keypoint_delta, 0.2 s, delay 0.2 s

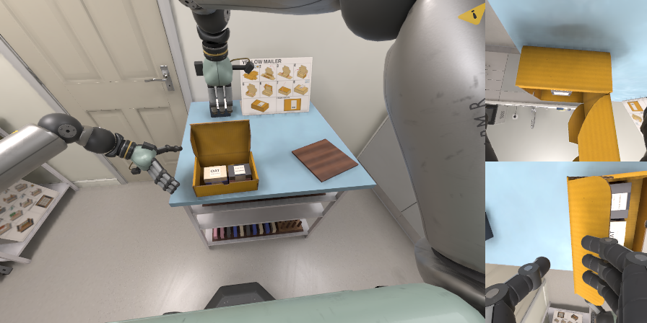R -67 263 500, -2 98 20, 13 20 -97, 36, tips 0 -27 145, 23 26 147, 0 26 147, -23 26 147. L -231 451 392, 78 62 11, -14 0 99, 126, tips 0 94 133, 23 -93 136, 0 -95 135, -23 -94 135. Base. Head -6 47. Camera 549, 0 73 68, 100 0 0

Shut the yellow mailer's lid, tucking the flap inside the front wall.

R500500500499499504501501495t500500500i500500500m500500500r500500500 L510508501t500494504i500507503m500507504r500508504 B500500500
